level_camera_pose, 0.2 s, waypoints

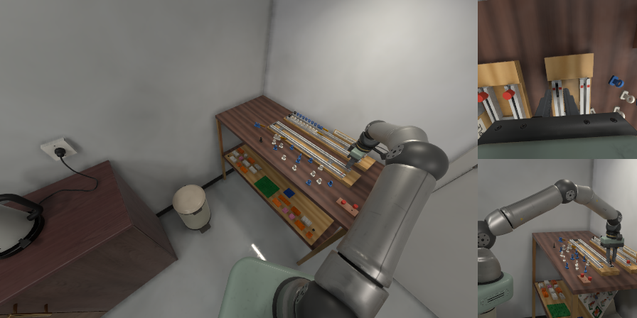R 560 665 540, 0 100 0, -79 0 -61, 22. Base. Camera 1544, 0 75 66, 100 0 0
R640666385500600500421500439022 B500500500

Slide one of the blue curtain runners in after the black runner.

R637659383500600500421500439022
